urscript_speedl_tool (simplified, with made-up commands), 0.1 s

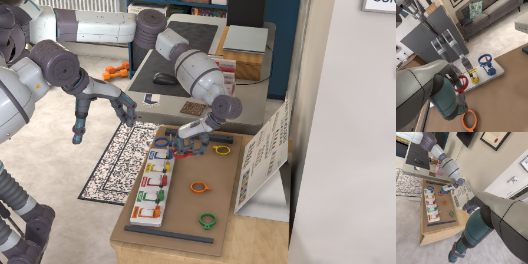R -216 707 1081, 0 100 0, 75 0 67, 119, tips 21 -14 152, 30 130 154, 6 130 155. L 6 1101 1517, -3 100 -1, 100 3 0, 6, tips 24 -39 133, 27 -75 135, 9 -55 80. Camera 1230, 2 55 84, 100 -3 0

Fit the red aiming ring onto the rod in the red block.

right: speedl(in_tool([0.000, 0.001, 0.000, 0.00, 0.00, 0.00]), a=5)
right: rq_move(0)
right: set_thumb([0.000, 0.000, 0.000])
right: set_index([0.000, 0.000, 0.000])
right: set_middle([0.000, 0.000, 0.000])
left: speedl(in_tool([-0.083, -0.191, -0.040, 0.00, 0.00, 0.00]), a=5)
left: rq_move(255)
left: set_thumb([0.000, 0.000, 0.000])
left: set_index([0.000, 0.000, 0.000])
left: set_middle([0.000, 0.000, 0.000])
